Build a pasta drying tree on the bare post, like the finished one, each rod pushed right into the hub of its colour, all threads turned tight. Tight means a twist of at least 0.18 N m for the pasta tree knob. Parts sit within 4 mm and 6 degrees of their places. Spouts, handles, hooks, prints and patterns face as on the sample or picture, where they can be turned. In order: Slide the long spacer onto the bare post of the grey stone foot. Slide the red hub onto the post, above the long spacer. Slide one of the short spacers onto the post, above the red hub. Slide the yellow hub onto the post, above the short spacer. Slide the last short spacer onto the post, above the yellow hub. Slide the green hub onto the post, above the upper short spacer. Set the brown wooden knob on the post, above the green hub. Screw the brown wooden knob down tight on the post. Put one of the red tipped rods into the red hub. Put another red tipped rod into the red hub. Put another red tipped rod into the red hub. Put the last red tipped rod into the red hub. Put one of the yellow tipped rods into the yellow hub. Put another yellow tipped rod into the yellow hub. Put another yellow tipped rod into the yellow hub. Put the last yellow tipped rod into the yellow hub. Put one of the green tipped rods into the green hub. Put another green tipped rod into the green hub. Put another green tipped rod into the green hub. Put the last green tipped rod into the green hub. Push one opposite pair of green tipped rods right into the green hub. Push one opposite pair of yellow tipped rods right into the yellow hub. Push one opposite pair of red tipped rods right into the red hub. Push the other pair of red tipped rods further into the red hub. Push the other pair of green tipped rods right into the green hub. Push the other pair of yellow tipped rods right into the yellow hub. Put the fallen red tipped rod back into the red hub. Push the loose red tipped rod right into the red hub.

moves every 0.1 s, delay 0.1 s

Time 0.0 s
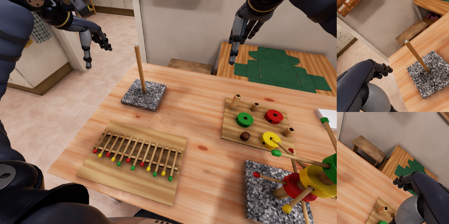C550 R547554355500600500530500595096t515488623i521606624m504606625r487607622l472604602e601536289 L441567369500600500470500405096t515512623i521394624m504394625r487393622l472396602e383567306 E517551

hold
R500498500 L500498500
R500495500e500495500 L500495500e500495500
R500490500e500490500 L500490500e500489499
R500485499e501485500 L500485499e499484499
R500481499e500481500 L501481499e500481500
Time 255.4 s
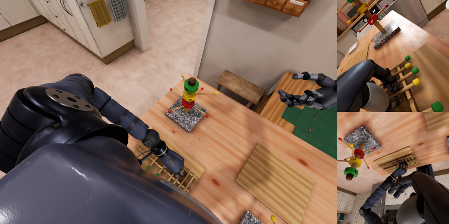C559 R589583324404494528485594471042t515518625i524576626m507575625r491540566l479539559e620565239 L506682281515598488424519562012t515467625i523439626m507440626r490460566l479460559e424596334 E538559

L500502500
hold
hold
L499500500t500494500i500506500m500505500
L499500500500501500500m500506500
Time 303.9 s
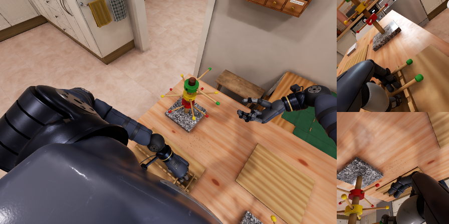C559 R578631336408514537497591458042t515518625i524576626m507575625r491540566l479539559e607580252 L511684277515598488424519563012t515467625i523439626m506440625r490460566l479461559e423604326 E538559

Lt500493500i500507500m500505500
L500501500t500497499i500503499m500501499
Lt500493497i499504498m500503498
Lt501489495i499506497m500505497r500500497l500499498
Lt501487496l501500497
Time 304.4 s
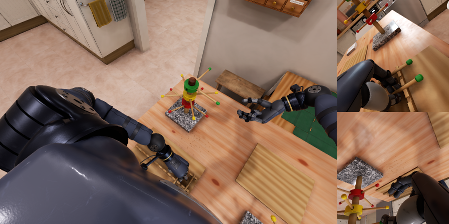C559 R578631336408514537497591458042t515518625i524576626m507575625r491540566l479539559e607580252 L511684277514598487424519563005t515463625i524444626m506443625r490460566l479461559e423604327 E538559

L500499500t501488496i499507498r500500497l501499497
L500497500r500500497l501499498
L500494500r500500497l500500498
L500490500r500500497l500500498
L500488500
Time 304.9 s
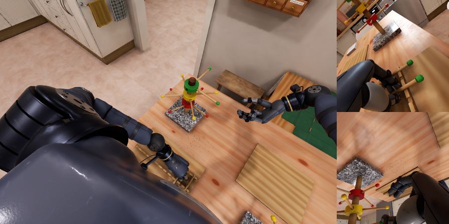C559 R578631336408514537497591458042t515518625i524576626m507575625r491540566l479539559e607580252 L511683277514598487424519563003t515462624i524444626m506444625r490460561l479460556e423604327 E538559

L500487500r500499497l500499498
L500488499
L500491499
L500495500r499499499l500499498
L500498500
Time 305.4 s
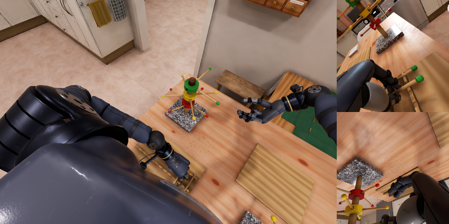C559 R578631336408514537497591458042t515518625i524576626m507575625r491540566l479539559e607580252 L511676276514598487424519563003t515462624i524444626m506444625r490459558l479459553e421602327 E538559

L500499500
Lt502488496r500499499
hold
L499499501501501500500
L495493505503504500500
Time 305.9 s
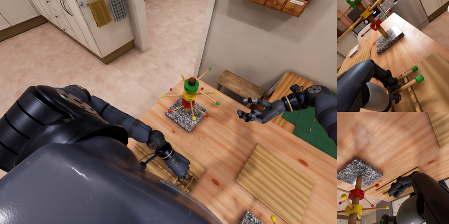C559 R578631336408514537497591458042t515518625i524576626m507575625r491540566l479539559e607580252 L511676276514598487424519563003t515462624i524444626m506444625r490458556l478458551e421602327 E538559

L490485511505508501500
L484478521508514502500
L478474530511519504500
L477472537512522506500
L480472541511523507500
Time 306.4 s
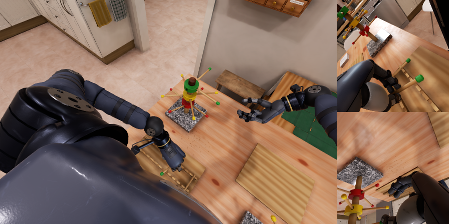C559 R578631336408514537497591458042t515518625i524576626m507575625r491540566l479539559e607580252 L503665288508600499442505581003t516462624i524444626m506444625r490458556l478458551e419591335 E538559

L483473544510523507500
L485474546509523507500
L488475548509523505500
L491475550510523504500
L493476551510523502500
